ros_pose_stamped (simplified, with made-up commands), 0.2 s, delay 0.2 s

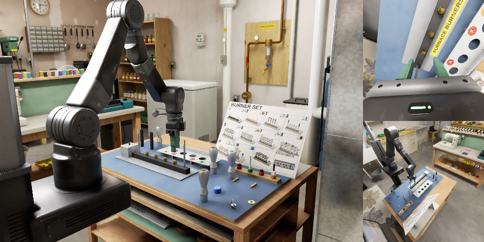R 523 27 122, 0 0 -100, 88 48 0, 48. Base. Camera -365 -853 524, 71 67 -22, 68 -73 -2
pose: {position: {x: 0.5229, y: 0.0268, z: 0.1217}, orientation: {x: -0.512, y: -0.859, z: 0.002, w: 0.001}}
gripper: {position: 0.0484}
base: {forward: 0.0000, left: 0.0000, turn_left: 0.000}

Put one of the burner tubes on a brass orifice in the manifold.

pose: {position: {x: 0.5421, y: -0.0045, z: 0.1992}, orientation: {x: -0.515, y: -0.857, z: 0.003, w: 0.001}}
base: {forward: 0.0000, left: -0.0001, turn_left: 0.000}
